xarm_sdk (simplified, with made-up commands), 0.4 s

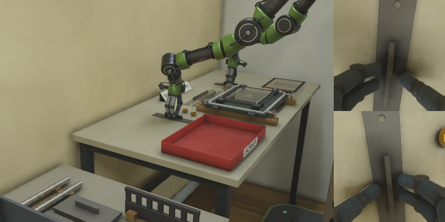R 595 -347 25, 0 11 -99, 0 99 11, 22, tips 0 -20 145, 12 19 146, -12 19 147. L 594 334 24, 0 11 -99, 0 -99 -11, 23, tips 0 22 146, 12 -19 146, -12 -19 146. Base. Camera -195 1729 578, 48 -81 -32, -86 -51 2
right.set_servo_cartesian([595.1, -346.8, 25.1, 173.7, 0.0, 180.0])
right.set_gripper_position(148)
right.move_thumb(0.0, -20.2, 145.1)
right.move_index(11.5, 18.9, 146.4)
right.move_middle(-11.5, 18.9, 146.7)
left.set_servo_cartesian([593.7, 333.8, 23.8, -173.7, 0.0, -0.1])
left.set_gripper_position(157)
left.move_thumb(0.0, 21.5, 146.5)
left.move_index(11.5, -18.7, 146.2)
left.move_middle(-11.5, -18.8, 146.1)
base.move(0.0, 0.0, 0.0)

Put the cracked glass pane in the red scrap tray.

right.set_servo_cartesian([568.5, -319.5, 87.2, 172.8, 0.9, 180.5])
right.set_gripper_position(455)
right.move_thumb(0.0, -44.5, 145.2)
right.move_index(11.5, 42.9, 146.5)
right.move_middle(-11.5, 42.9, 146.8)
left.set_servo_cartesian([567.4, 307.8, 85.3, -175.9, 0.1, -0.1])
left.set_gripper_position(451)
left.move_thumb(0.0, 43.9, 145.7)
left.move_index(11.5, -43.2, 146.8)
left.move_middle(-11.5, -43.3, 146.6)
base.move(0.2, -0.1, 0.0)
